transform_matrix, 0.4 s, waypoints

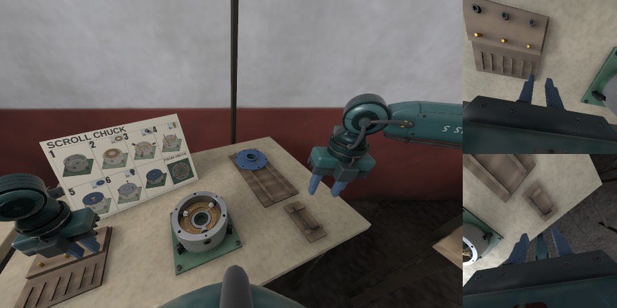R 391 -232 202, 0 0 -100, -10 -100 0, 46. L 275 363 101, 0 0 -100, 39 -92 0, 23. Base. Camera 116 2 522, 80 2 -60, 2 -100 0
right matrix: 0.995 -0.096 0.003 0.391 -0.096 -0.995 -0.004 -0.232 0.003 0.003 -1.000 0.202; gripper: 0.046
left matrix: 0.921 0.390 0.001 0.275 0.390 -0.921 -0.004 0.363 -0.001 0.005 -1.000 0.101; gripper: 0.023
base: 0.000 0.000 0.000

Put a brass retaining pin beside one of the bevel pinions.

right matrix: 0.995 -0.095 0.003 0.391 -0.095 -0.995 -0.005 -0.232 0.004 0.005 -1.000 0.202
left matrix: 0.921 0.390 0.003 0.267 0.390 -0.921 0.003 0.521 0.003 -0.001 -1.000 0.060; gripper: 0.027
